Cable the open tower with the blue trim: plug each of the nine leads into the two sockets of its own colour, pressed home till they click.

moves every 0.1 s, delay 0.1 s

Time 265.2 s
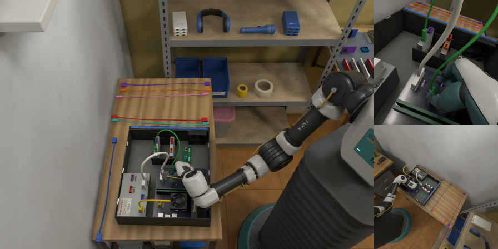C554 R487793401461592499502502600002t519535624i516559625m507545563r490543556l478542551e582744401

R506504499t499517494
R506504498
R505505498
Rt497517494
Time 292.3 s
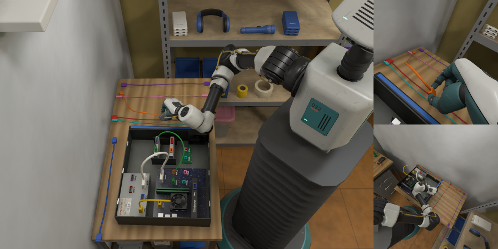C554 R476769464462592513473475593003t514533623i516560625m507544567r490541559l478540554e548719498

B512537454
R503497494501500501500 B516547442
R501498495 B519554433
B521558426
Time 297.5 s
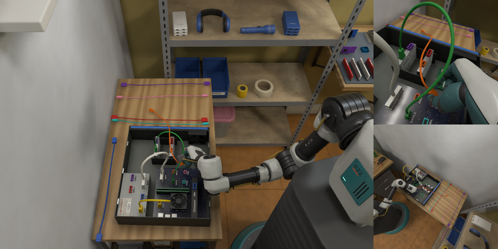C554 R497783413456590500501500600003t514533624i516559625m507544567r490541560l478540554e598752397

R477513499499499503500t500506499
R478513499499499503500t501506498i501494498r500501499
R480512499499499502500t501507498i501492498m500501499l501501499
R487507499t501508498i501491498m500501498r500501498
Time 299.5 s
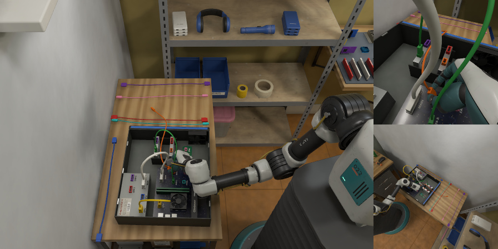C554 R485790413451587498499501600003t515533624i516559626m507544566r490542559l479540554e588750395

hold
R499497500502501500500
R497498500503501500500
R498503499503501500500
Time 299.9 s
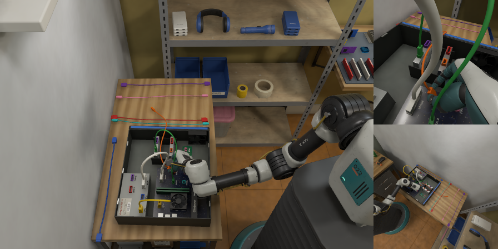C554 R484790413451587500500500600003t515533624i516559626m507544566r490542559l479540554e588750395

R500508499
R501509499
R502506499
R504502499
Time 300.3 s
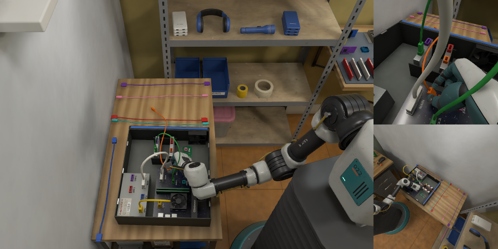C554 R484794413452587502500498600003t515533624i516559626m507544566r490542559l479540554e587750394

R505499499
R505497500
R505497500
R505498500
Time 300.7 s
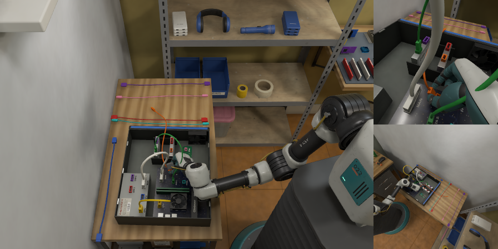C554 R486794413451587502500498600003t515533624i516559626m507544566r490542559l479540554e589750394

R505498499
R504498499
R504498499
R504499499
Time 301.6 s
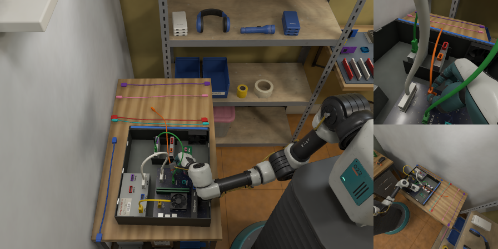C554 R488794413451587502500498600003t515533624i516559626m507544566r490542559l479540554e591751394

Rt500510498i501490497m500500499r500500499l500500499
R500496499t501510497m500501498r500501498l500501498
R499495499
R499492500t501510497i502490497m500501498r500501498
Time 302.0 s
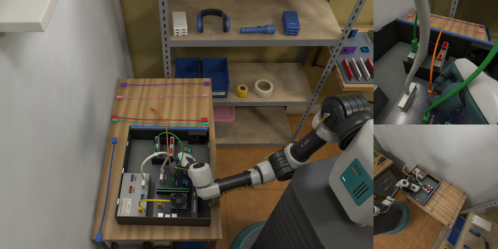C554 R488794413452587502500498600003t515534625i516559626m507544565r490542558l478541553e591751394

R500491500l500501499
hold
R501496499
hold
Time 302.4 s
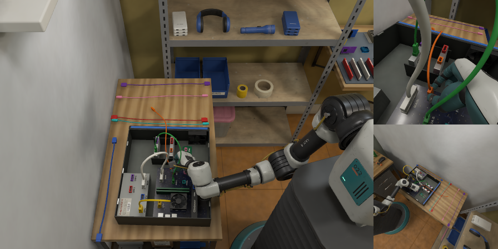C554 R487791413452587502500498600003t515534624i516559626m507545564r490543557l478542551e591751395

hold
R503500499500498500500
R506500498500496500500t500508498i501491497
R505500498500496500500i501492497
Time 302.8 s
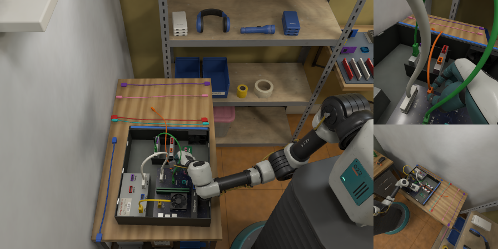C554 R488791413452587501499498600003t515534624i516559626m507545564r490543557l478542551e591751395

Rt500507498i501492498m500499501r500500501l501499501
Ri501493498r500499501
Rt500507498m500499502r500499501
Rr500499501l500499501
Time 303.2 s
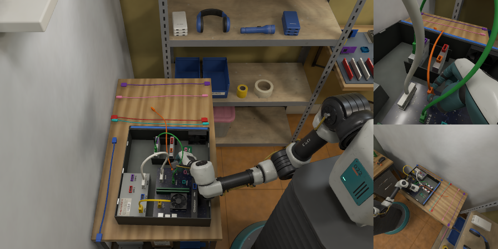C554 R489792413452587499496498600003t515533625i516559626m507544564r490543557l479541552e593751396

R501499500i501493498
R501500500m500500501r500500501l500500501
R501501500501500500500
R501502499
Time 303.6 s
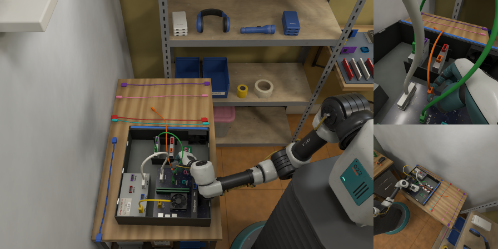C554 R489792413452588500496498600003t515533625i516559626m507544566r490542559l478541553e593751396

R501503499t500506498m500500501r500500501l501500501
R501504499
R502504499
R503504499t500507499
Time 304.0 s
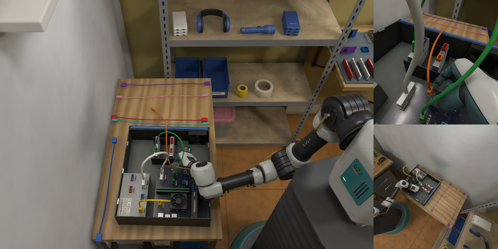C554 R489793413451587500496497600003t516533624i516559626m507544567r490542560l479541554e593751396

R504504499t500508498i501491497m500500499r499500499l500500499
R504503499t500510498i501490497m500501498r499500498
R503504499t500511497i501489497l500501498
Ri502488496m500501498r500501498
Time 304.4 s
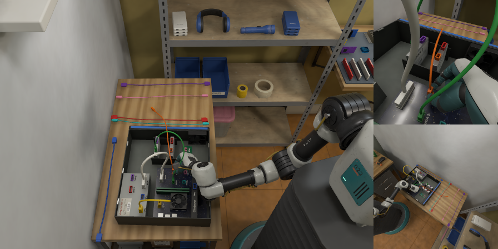C554 R490793413451587500496497600003t516534625i516559626m507544565r490542558l478541553e594752396

Rt500511497m500500498r500501498l500501498
hold
hold
R501505499t500521492i503479491m500500501l500499501
R501507499t502533485i506468483r500500501
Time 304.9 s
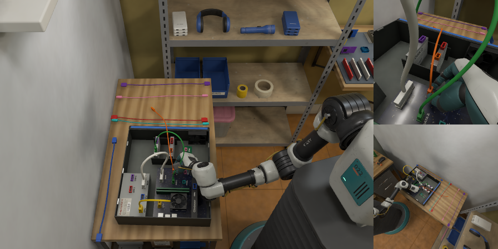C554 R490794413451587500496497600002t517534625i516558626m507545563r490543556l478542551e594752396

R501508498t503538480i508463478
R501509498m499500499r500500499l501501499
R500508498t505529484i506471482
R499506497t507527485r500501499
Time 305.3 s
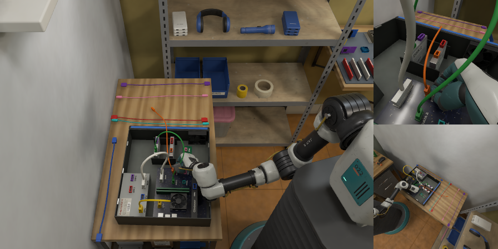C554 R491796413451587501496497600000t513544621i517551623m507545564r490542557l478541552e595752396

R499506496t503497503i499507502m500499511r500498510l501497509
Rt503498503
R498503498t502500502
Rt503509497i501493498m500500501r500500501l500500501
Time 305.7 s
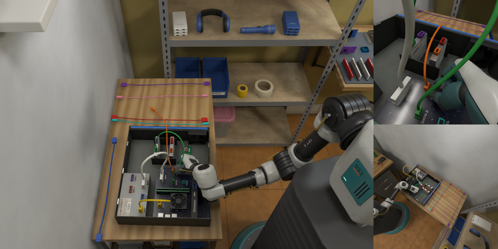C554 R491797413451587501496497600000t513541624i517553624m506543572r490540564l479539558e595752395

R499500500500500500500t504524488i504479490m500500497r500500497l500500498
Rt506535479i506468481l501500497
Ri507469481m500500497r500500497
Rm500500497r500500497l501501497
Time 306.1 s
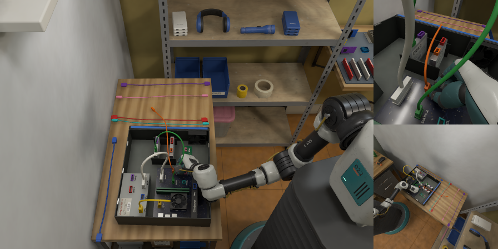C554 R491797413451587501496497600000t514541624i517552624m506544572r490540563l479539558e595752395

Rm500500497
Rt506535480i506471481m500500497r500500497l500500498
R500499498t505530485i505475486m500500497r500501497l500500498
R501498498t505527487i505478488r500500498
R501497499t504521490i503483491m500500499
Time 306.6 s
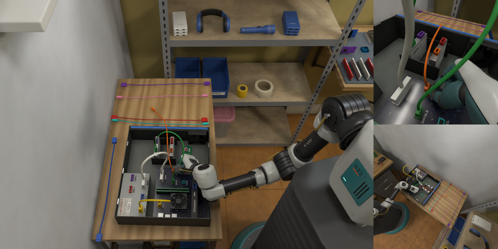C554 R491797413451587501496497600000t514542624i517552624m506544567r490541559l479539554e595752395

Rt503504497i501498498m500499503r500500502l500500502
Rt502488500i499512501m500500505r500500506l500499505
Rt501484501i498515502m500500504
Ri498514502m500500502r500500504l500500503
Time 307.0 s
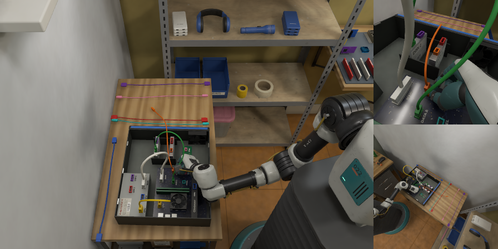C554 R491796412451587501496497600000t515540623i517554623m506543569r490540561l479539556e596752395

Rm500500502r500500502l500500502
R500499499m500500502r500500502
Rm500500502
Rm500500502
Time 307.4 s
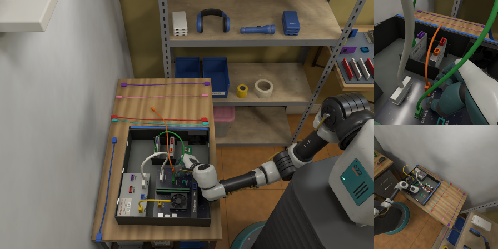C554 R491796413451587501496497600015t515526624i515568626m506543573r490540566l478539559e595752395

hold
R501496499
R500493499
R498492499
R494492500
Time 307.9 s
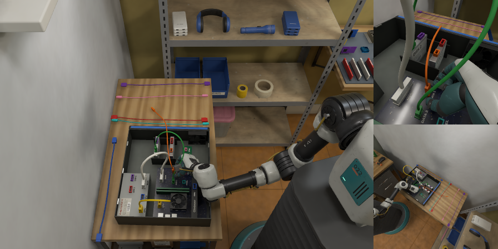C554 R491795412451587500496497600015t515526624i515568626m506543574r490540566l478539560e596752395

R492494500
R492496500
R495498499
hold
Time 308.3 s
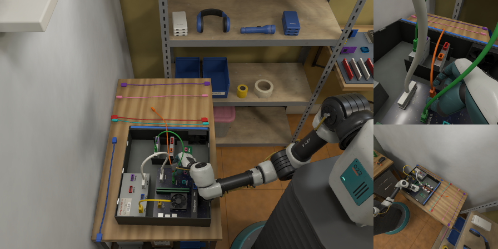C554 R488793413451587501496497600015t515526624i515568626m506543574r490540566l478539560e593751395

hold
hold
R502499501
Rt500505500i500495500
R502499501
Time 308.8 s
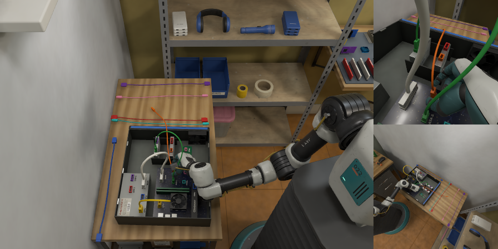C554 R488794413451587501496497600015t515526624i515568626m506543574r490540566l478539560e592751395

Rt500505500i500494500
Rt500504500i500494500
Rt500504500i501494500
Rt500504500i501494500
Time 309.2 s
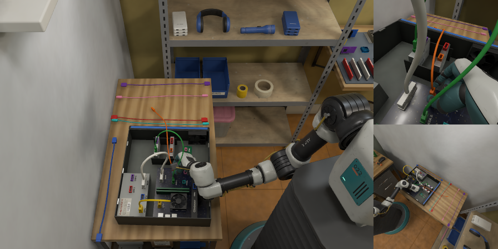C554 R488794413451587501496497600005t515532624i515561626m506543574r490540566l478539560e593751395

Rt500503499i501495499
Rt501512496i502486495m500500498r500500498l500501498
Rt501520493i503479492m500500497r500500497l501500497
Rt502522492i504478491m500500497l501501497
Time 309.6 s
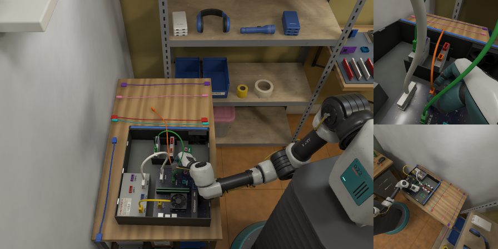C554 R488794413451587501496497600003t515533624i516558626m506543573r490540565l478539558e593751395

Rm500500497r500500497l501501497
Rm500500497r500500497
Rm500500497r500500497l500500498
Rm500500497r500500497l500500498
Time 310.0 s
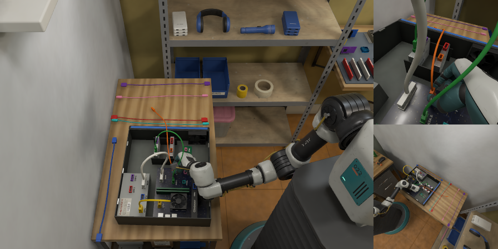C554 R488794413451587501496497600002t515533624i516557626m507544569r490540561l479540555e593751395

hold
Rt503525491i505475489m500500497r500501497l500501498
R502498499t504536483i507465480m500500497
Rt505538481i508463478m500500497
R503498499m500501498r499501499l500501499
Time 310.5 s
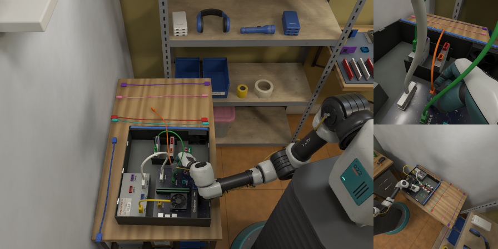C554 R488794413451587501496497600002t515534624i516557626m507544565r491541558l479541552e593751395

R503499499t505538480m500501498
R502500499
R502502499t505538480i508462477r500501499
R502504499
